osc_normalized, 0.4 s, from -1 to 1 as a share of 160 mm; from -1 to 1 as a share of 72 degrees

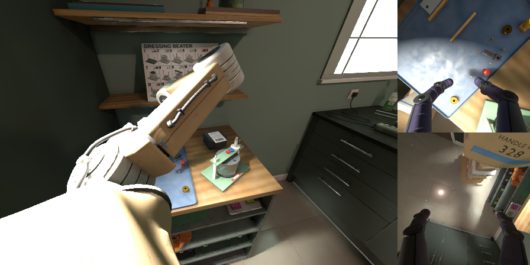R 255 -203 426, 0 0 -100, 0 100 0, 126, tips 0 -74 146, 0 74 147. L 202 593 130, -8 15 -99, 88 48 0, 40, tips 0 29 146, 0 -28 147. Base. Head 61 31. Camera 62 80 568, 42 75 -52, 87 -49 0

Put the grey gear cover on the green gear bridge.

[-0.003, 0.006, 0.001, 0.000, 0.000, 0.000, -1.00, 0.000, 0.000, 0.000, 0.000, 0.000, 0.000, -0.536, 0.425, -0.218, -0.067, -0.025, -0.204, 0.36, 0.000, 0.000, 0.000, 0.000, 0.000, 0.000, 0.000, 0.000, 0.000, 0.000, 0.000]
